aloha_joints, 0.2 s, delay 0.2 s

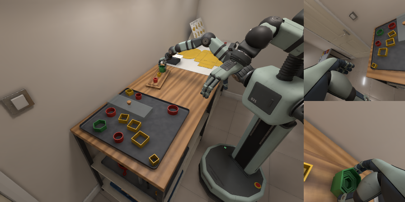R joints 146 46 -43 68 10 -20 4, 370 -757 915, 0 0 -100, 33 -94 0, 56, tips 13 4 105, 20 72 105, 5 72 105, -8 36 46. L joints 156 -1 55 62 73 -42 -30, 519 40 1224, 0 0 -100, -100 0 0, 81, tips 13 10 103, 18 -89 104, 3 -89 105, -11 -90 102. Torso joints 652. Base. Camera 895 395 1547, -27 -73 -63, -94 35 0
[2.720, -0.024, 0.957, 1.073, 1.267, -0.732, -0.519, 1.00, 0.013, 0.010, 0.103, 0.018, -0.089, 0.104, 0.003, -0.089, 0.105, -0.011, -0.090, 0.102, 2.548, 0.810, -0.749, 1.182, 0.166, -0.349, 0.063, 0.70, 0.013, 0.004, 0.105, 0.020, 0.072, 0.105, 0.005, 0.072, 0.105, -0.008, 0.036, 0.046, 0.652, 0.000, 0.000, 0.000]

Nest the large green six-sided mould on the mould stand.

[2.720, -0.024, 0.957, 1.073, 1.267, -0.732, -0.519, 1.00, 0.013, 0.010, 0.103, 0.018, -0.089, 0.104, 0.003, -0.089, 0.105, -0.011, -0.090, 0.102, 2.522, 0.819, -0.730, 1.183, 0.172, -0.331, 0.075, 0.51, 0.013, 0.016, 0.105, 0.019, 0.066, 0.105, 0.005, 0.066, 0.105, -0.008, 0.036, 0.046, 0.652, 0.000, 0.000, 0.000]
